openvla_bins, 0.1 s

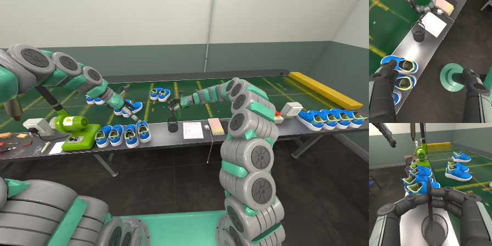R -108 -111 828, -94 22 26, 4 -69 73, 3, tips 0 -12 129, 12 8 130, -12 8 130. L -258 -45 642, 46 48 75, 56 50 -66, 126, tips 0 75 145, 12 -74 147, -12 -74 147. Camera 1496, 0 -72 -69

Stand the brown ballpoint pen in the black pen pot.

127 130 130 128 128 128 0 128 128 128 128 128 128 128 128 128 128 128 128 128 128 128 255 128 128 128 128 128 128 128 128 128
